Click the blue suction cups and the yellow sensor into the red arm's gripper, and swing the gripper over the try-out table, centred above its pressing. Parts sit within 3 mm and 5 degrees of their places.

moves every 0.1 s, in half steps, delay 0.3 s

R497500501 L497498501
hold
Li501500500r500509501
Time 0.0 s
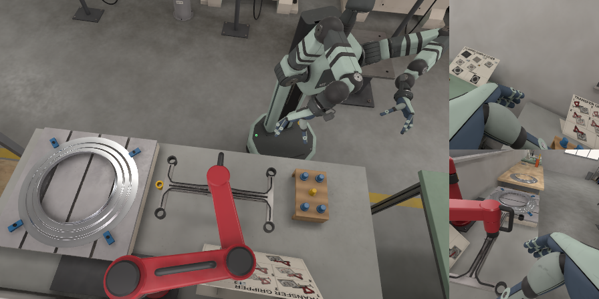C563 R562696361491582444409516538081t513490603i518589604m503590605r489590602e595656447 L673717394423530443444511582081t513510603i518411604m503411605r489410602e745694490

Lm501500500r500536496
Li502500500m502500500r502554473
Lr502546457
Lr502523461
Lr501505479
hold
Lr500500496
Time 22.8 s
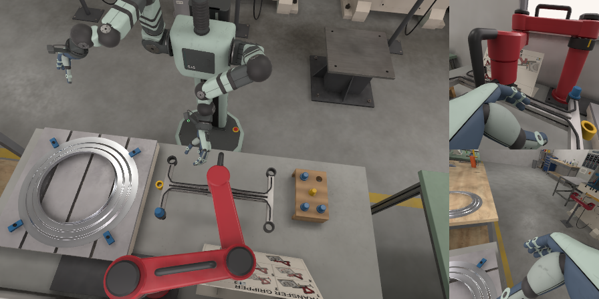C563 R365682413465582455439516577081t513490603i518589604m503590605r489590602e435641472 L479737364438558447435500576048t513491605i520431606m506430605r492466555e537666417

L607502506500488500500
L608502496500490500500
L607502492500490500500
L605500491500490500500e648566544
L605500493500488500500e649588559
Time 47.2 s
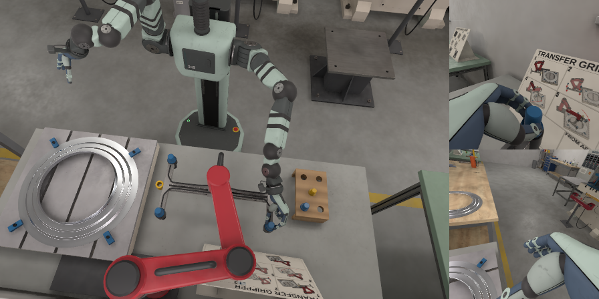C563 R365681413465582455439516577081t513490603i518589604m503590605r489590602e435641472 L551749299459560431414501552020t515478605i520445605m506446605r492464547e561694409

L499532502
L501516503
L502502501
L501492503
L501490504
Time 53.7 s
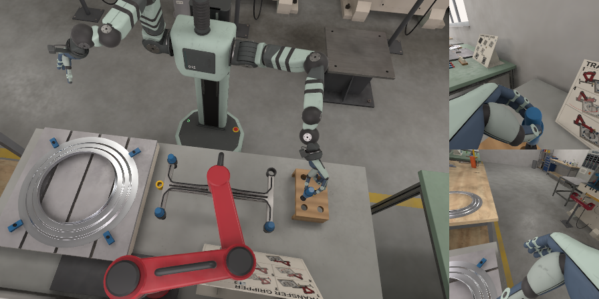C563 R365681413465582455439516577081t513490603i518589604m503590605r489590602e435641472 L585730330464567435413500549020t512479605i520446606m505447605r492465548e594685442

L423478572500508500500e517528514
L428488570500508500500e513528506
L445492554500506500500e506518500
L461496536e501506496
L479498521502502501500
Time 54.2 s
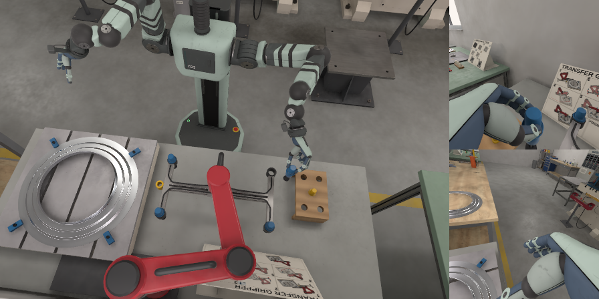C563 R365681413465582455439516577081t513490603i518589604m503590605r489590602e435641472 L565719347459567438416501555020t512479605i520446606m505447605r492464547e598689448

hold
L497498503
hold
L497500503
L497514503
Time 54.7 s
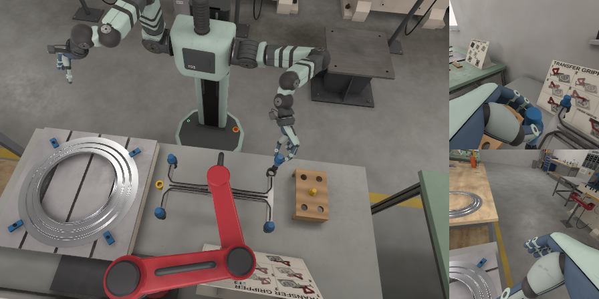C563 R365682413465582455439516577081t513490603i518589604m503590605r489590602e435641472 L558718354458567439418500557020t512479605i520446606m505447605r492464547e598690448

L496528505499500502500
L496536505e508532496
L499536504499500502500e506530495
L499530504
L499520504
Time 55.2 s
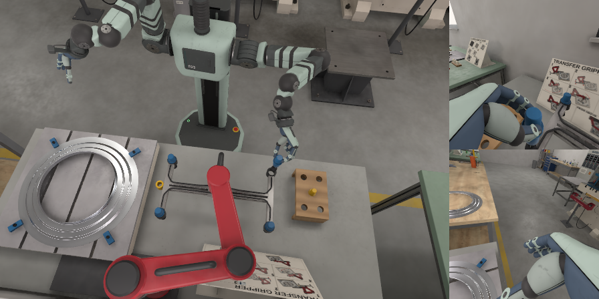C563 R365681413465582455439516577081t513490603i518589604m503590605r489590602e435641472 L558723354457567439418499557020t512479605i520446606m505447605r492464547e599693448

L499516504
L497514503
L497514501
L499512502
L499508504
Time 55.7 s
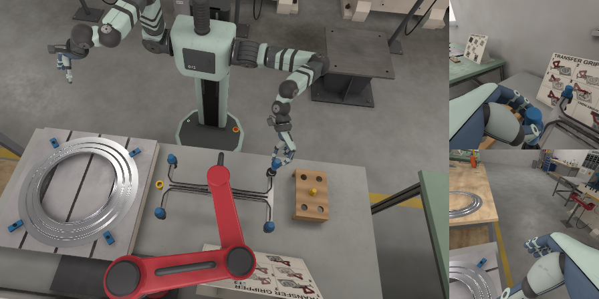C563 R365681413465582455439516577081t513490603i518589604m503590605r489590602e435641472 L558730354457566439418499557020t512479605i520446606m505447605r492464547e600697448

Lt503487497
hold
hold
L499512502
L499530502
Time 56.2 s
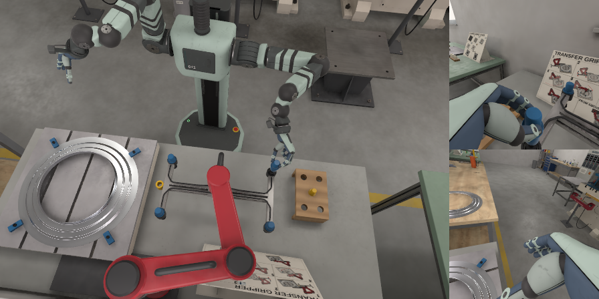C563 R365681413465582455439516577081t513490603i518589604m503590605r489590602e435641472 L558733354457566439418499557020t513479605i520446606m505447605r492464547e600698448

L499544502
L499546504501498498500
L499544504
L499538504
L499532502t500487497
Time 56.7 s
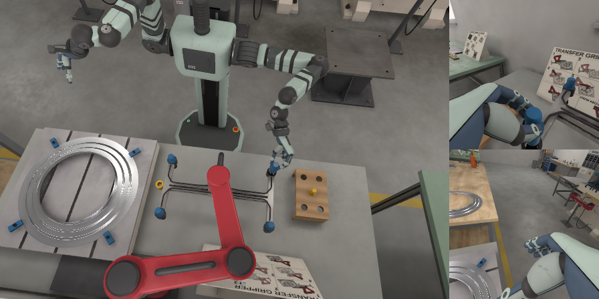C563 R365681413465582455439516577081t513490603i518589604m503590605r489590602e435641472 L558741354457567439418499557020t513479605i520446606m505447605r492464547e601701448

L499526502
L501526503
L501534503
L501542503
L501546503
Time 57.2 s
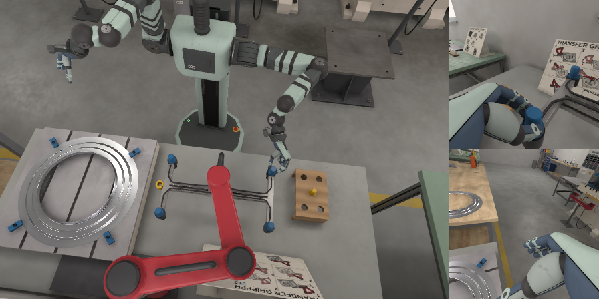C563 R365681413465582455439516577081t513490603i518589604m503590605r489590602e435641472 L558748354458566438417500556020t514479605i520446606m505448605r492464547e601704448

L501532503
L501516503
L502502501
L502492501
L501490503
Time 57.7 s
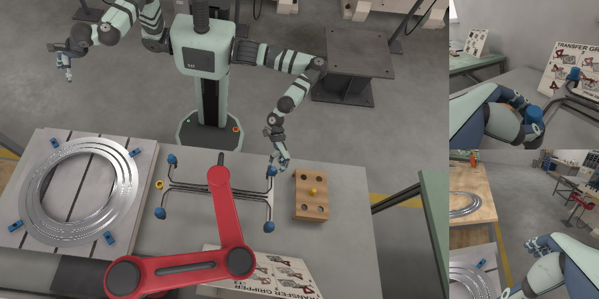C563 R364682414465582455439516577081t513490603i518589604m503590605r489590602e434642471 L558749354458565437417501556020t515480605i520447605m506448604r492464547e601704448

hold
hold
hold
L499492504t501489498i500504499m500504499
Lt500496500i500502500m500501500
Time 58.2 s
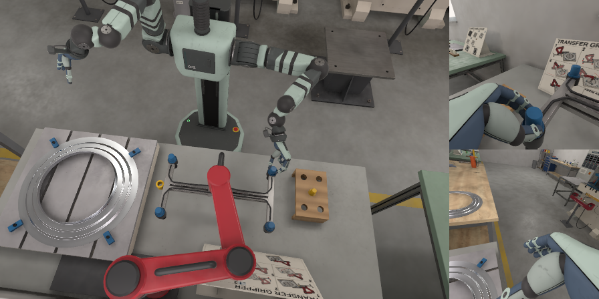C563 R365681413465582455439516577081t513490603i518589604m503590605r489590602e435642472 L558748354458567439418499557020t513480605i520447605m505448605r492464547e601703448

L499490504t500501500i500499500m500499500
L499488504
L505478512i500499500m500499500
L515466517t501501500i500499500m500499500
L546468512499496502500t501503500i500497500m500497500
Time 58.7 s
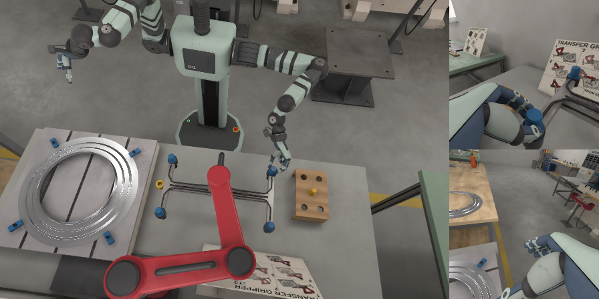C563 R365681413465582455439516577081t513490603i518589604m503590605r489590602e435641472 L558747354458567439417499556023t512482605i520446606m505447605r492464547e601703448

L577482503497492501500t500505500i500493500m500492500r500501503
L595498492496490501500t500507499i500490500m500489500r500501504
L600512483496490501500t500508499i500488500m500487500r500500505
L598526481496488501500m500490500r500501505
L596538482496490501500t500503500r500501504
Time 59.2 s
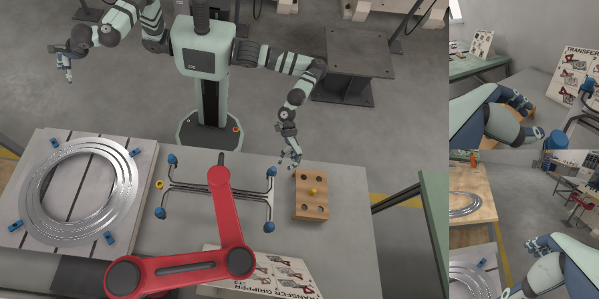C563 R365681413465582455439516577081t513490603i518589604m503590605r489590602e435641472 L573741355460565436415499552033t513486605i520439606m505440605r492465549e604715457

L588550486497492501500r500501503
L581562490498494499500
L569570492498496499500
L558572497
L542558499
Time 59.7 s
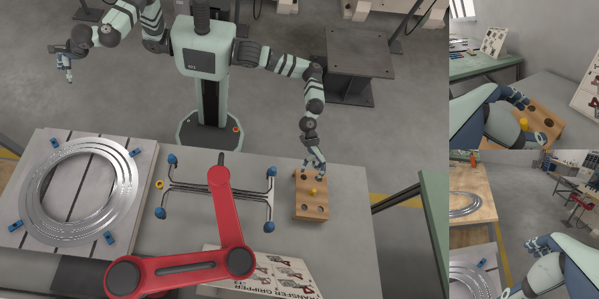C563 R365681413465582455439516577081t513490603i518589604m503590605r489590602e434641471 L601755349465563431411500546048t513491605i520431606m505430605r492466555e604725463

L527538500
L512518502
hold
hold
hold
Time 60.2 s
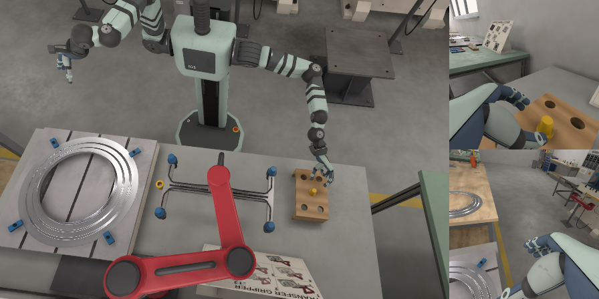C563 R365681413465582455439516577081t513490603i518589604m503590605r489590602e434641472 L609767348465563431411500545048t513491605i520431606m505430605r492466555e604725463

L488514486t500496500i500503500m500503500
L482530471t500494500i500505500m500505500
L485530466499498497500e481382402
L486526472t500496500i500505500m500505500e468412408
L480522483t500496500i500506500m500505500
Lt500496500i500506500m500505500
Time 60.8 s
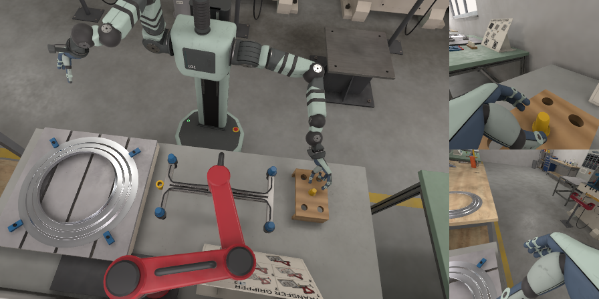C563 R365681413465582455439516577081t513490603i518589604m503590605r489590602e434642471 L608772343466563430410500544040t513487605i520435606m505434605r492466555e603710451

Lt500496500i500506500m500505500
Lt500495500i500506500m500505500
Lt500495500i500507500m500505500
Lt500495500i500507500m500505500
Lt500495500i500507500m500505500
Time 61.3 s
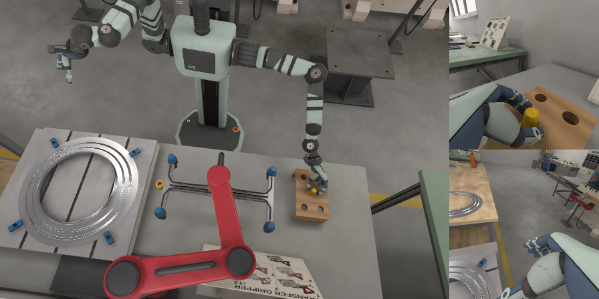C563 R365681413465582455439516577081t513490603i518589604m503590605r489590602e435641472 L605775341466563430410500544027t513481605i520443606m505442605r492466555e600706444

L499496504t499500500i500502499m500505500
Lm500505500
L499494504t500497499i500503499m500501500
L497492503t501491498i499506499m500501499
L497486503t501487497i499508499m500503498r500500498
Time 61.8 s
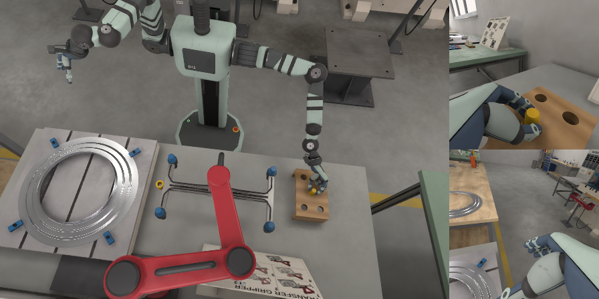C563 R365681413465582455439516577081t513490603i518589604m503590605r489590602e434641472 L605775340466563430410500544019t513479605i520448606m505448606r492466555e600706444

L499478502t502485496i499509497m500505497
L499472504r500500498
L499464504i498508497r500500498
L499458504r500500498
L497446503r500500498
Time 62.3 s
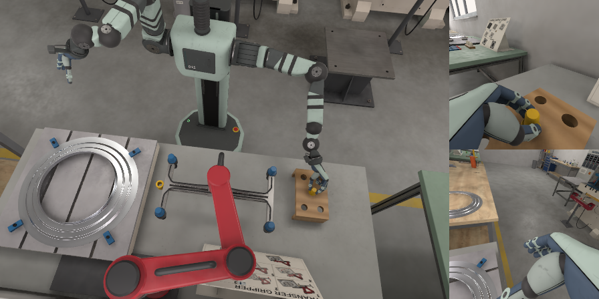C563 R365681413465582455439516577081t513490603i518589604m503590605r489590602e434641472 L605771341466563430410500544016t512478605i521450606m506448605r492466553e601706447

L495434503500502500500
L494424506r500500498e511552531
L488420513e507538523
L473422525500502500500e502518515
L453418529500504500500r500499498e504510514
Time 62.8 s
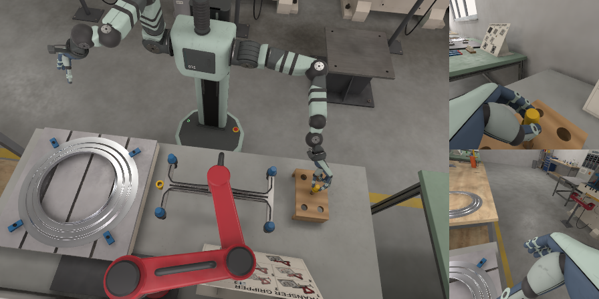C563 R365681413465582455439516577081t513490603i518589604m503590605r489590602e434641472 L605758340465563430411500545016t512477605i520449606m506448605r492466551e604715455

L442418536500504500500e503498509
L435420540499506502500
L431426541499506502500
L425428539500506500500r500499499
L417436537500508500500
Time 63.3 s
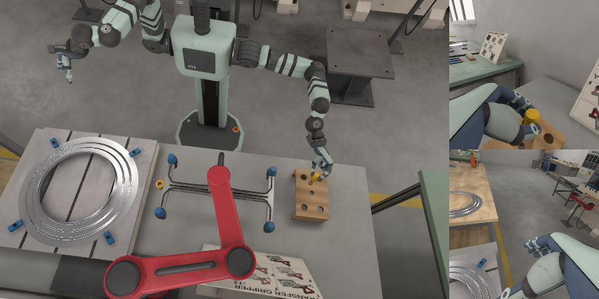C563 R365681413465582455439516577081t513490603i518589604m503590605r489590602e434641472 L593736349463563432412500548016t512477604i520449606m506448605r492465548e605718459

L410448535500508500500
L402464532500510500500
L397476528500510500500
L395488526499510502500e483440467
L394494523501510503500
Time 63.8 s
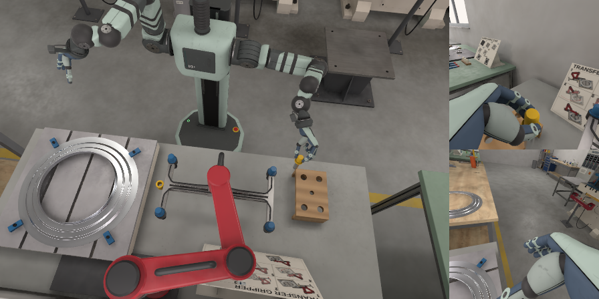C563 R365681413465582455439516577081t513490603i518589604m503590605r489590602e434641472 L573722357459563434415501553016t512477604i520449606m506448605r492464547e604708455

L394498523502510501500
L394496523500510500500
L392498523500510500500
L393500521500510500500e427402458
L393500519500510500500e412396466
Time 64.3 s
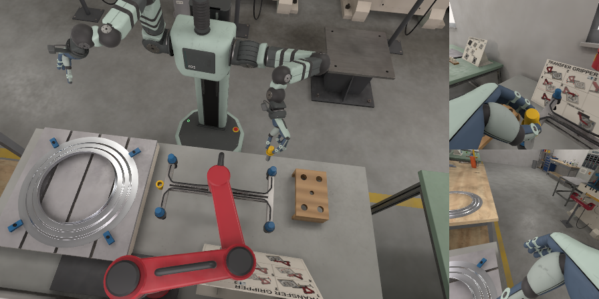C563 R365681413465582455439516577081t513490603i518589604m503590605r489590602e434641472 L545720364453563438420500560016t512477605i520449606m506448605r492464547e596688444

L396500518500510500500e402410465
L394502517499510502500e396428463
L393504515499510502500e385434472
L394502511500510500500e383448478
L396502505500510500500
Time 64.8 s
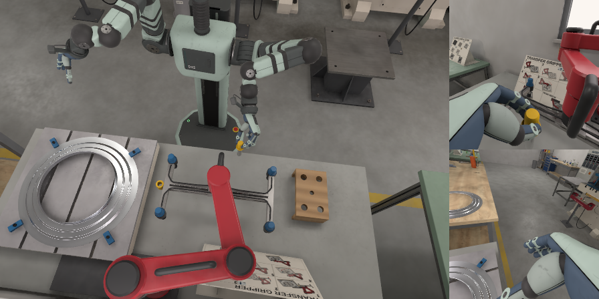C563 R365681413465582455439516577081t513490603i518589604m503590605r489590602e435641472 L517721369448563442426501567016t512477605i520449606m506448605r492464547e571663434

L396502490500510500500t503486497m499504499
L401500475500510500500
L408496459500508500500
L416494446500508500500
L419494437499508502500
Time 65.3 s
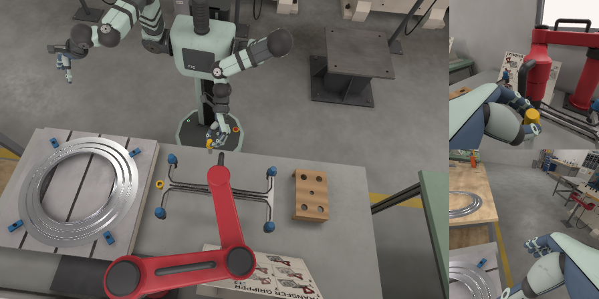C563 R365682413465582455439516577081t513490603i518589604m503590605r489590602e435641472 L488722368443563447432500574016t513477605i520449606m505448605r492464547e543656427

L422494434499508502500
L422494436498508499500
L420494439498508499500
L421496444498510499500
L428496450497510501500
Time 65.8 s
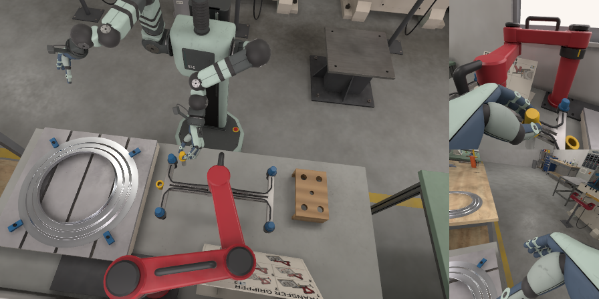C563 R365682413465582455439516577081t513490603i518589604m503590605r489590602e435641472 L462722351439563452438500579016t513477605i520449606m505448605r492464547e527662420

L444496464499508502500
L464496476500506500500
L485496489
hold
hold
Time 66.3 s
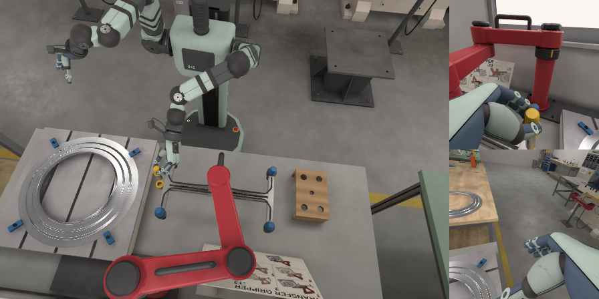C563 R364682413465582455439516577081t513490603i518589604m503590605r489590602e435641472 L445722339435563457444500583016t513477605i520449606m505448605r492464547e514669417

hold
Lt501486496
hold
L504498501
hold
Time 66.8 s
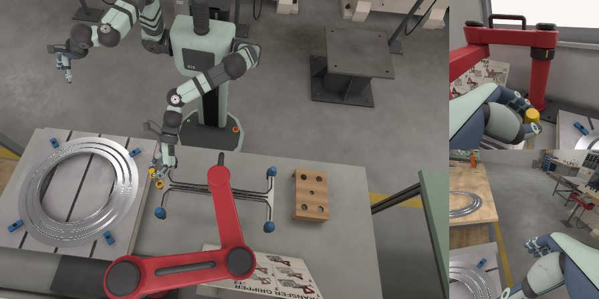C563 R365682413465582455439516577081t513490603i518589604m503590605r489590602e435641472 L444721338435563457445500583016t513477605i520449606m505448605r492464547e513670417

hold
L503498503
hold
hold
L501514503504500499500
L501530503509500499500
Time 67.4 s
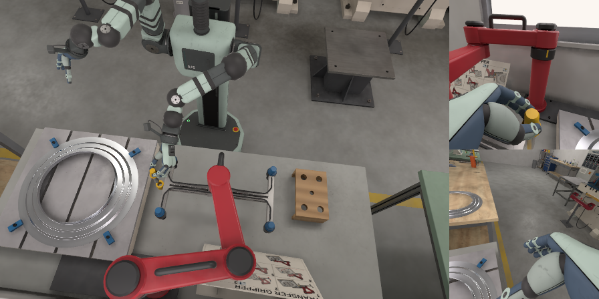C563 R364682413465582455439516577081t513490603i518589604m503590605r489590602e435641472 L444721338435563457445500583016t513477605i520449606m505448605r492464547e513670417

L501538503507500498500
L501538503505500497500
L503532503
L503522503
L503516503
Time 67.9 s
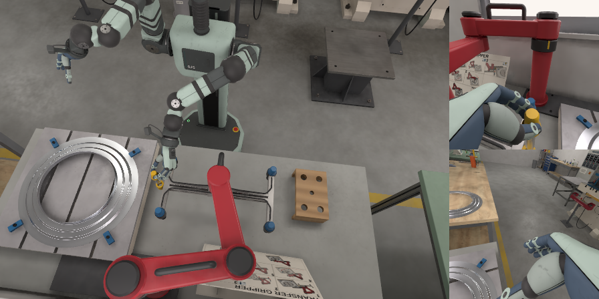C563 R364682413465582455439516577081t513490603i518589604m503590605r489590602e435641472 L444729338436566461445497583016t513477605i520449606m505448605r492464547e512673415

L501514503
L501514503
L501514503
hold
L503502503
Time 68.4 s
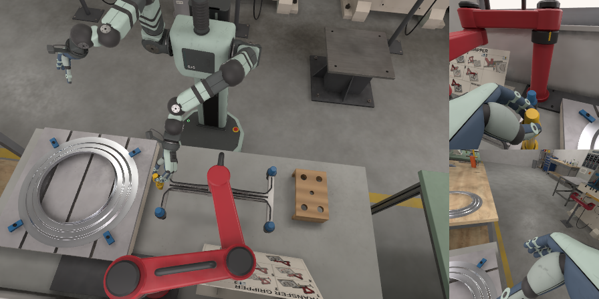C563 R364682413465582455439516577081t513490603i518589604m503590605r489590602e435641472 L444735339436567461445497583016t513477605i520449606m505448605r492464547e512675414

hold
hold
L502516501
L502534501
L502546501
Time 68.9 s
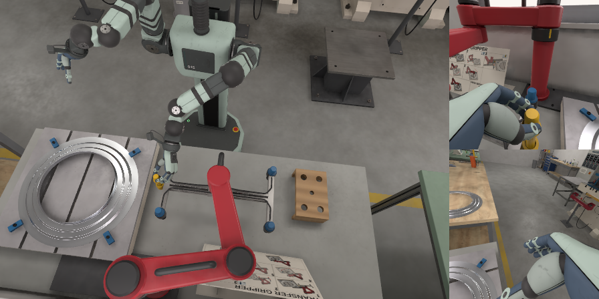C563 R364682413465582455439516577081t513490603i518589604m503590605r489590602e435641472 L444736339436567461445496583016t513477605i520449606m505448605r492464547e512676413

L501548503
L501540503
L501532503
L502528501
L504530501
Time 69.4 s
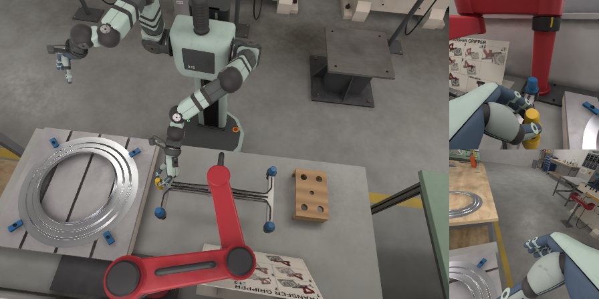C563 R364682413465582455439516577081t513490603i518589604m503590605r489590602e435641472 L444747339436567461445496583016t513477605i520449606m505448605r492464547e510682411

L503540503t499486496
L503546503
L504532501
L504516501
L504502501
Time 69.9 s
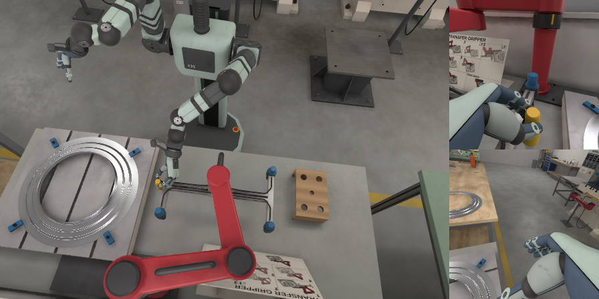C563 R365681414465582455439516577081t513490603i518589604m503590605r489590602e434641471 L444749338435564459445498583016t515478605i520449606m506449603r492464547e509685410

L504492501
L503490503t500486497m500504499
hold
hold
hold
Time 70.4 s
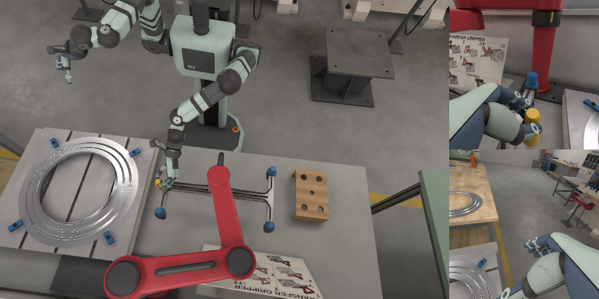C563 R364682413465582455439516577081t513490603i518589604m503590605r489590602e435642472 L444749338436567461445496584016t513478605i520450606m505449605r492464547e510683410

R513502493499494502500t500502501i500498501m500498500r500498500 Lt501489497i499506498m500503498
R523510480498486506500t500505501i500495501m500495500r500495500 L504492501t500496499i500502499m500501499
R535518467498476508500t500508501i500492501m500492500r500492500e463494511 L506490502t500501500i500499500m500499500
R547520458499470510500t500510500i500490500m500490500r500490500e441494509 L505488504
R550522455498466512500t500511500i500490500m500489500r500489500e453498504 L512478510t501500500i500499500m500499500e515492498
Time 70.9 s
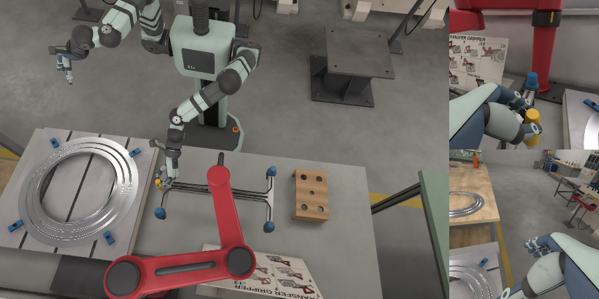C563 R367683409466581452433515573080t513493604i518585605m503587605r490586602e435641473 L444748338436567461445496583017t512479605i520449606m505449604r492464547e510683411

R553524450496464511500t500511500i500490500m500488500r500489500e477500499 L522468517t501500500i500499500m500498500
R558524449496464511500t500506500i500497500m500498500r500494500e490502497 L539460535500498500500t501503500i500497500m500496500
R562526450495464511500t501520499i500489500m500495500r500495500 L554460555499496502500t500505500i500491500m500493501r500501504
R563528453495464509500t500501500i500499500m500498500r500499500 L564470570497494501500t500507500i500489500m500490501r500502505
R565530453495464509500t500506500i500496500m500496500r500498500 L568482578497494501500t500508499i500488499m500489500r500502506
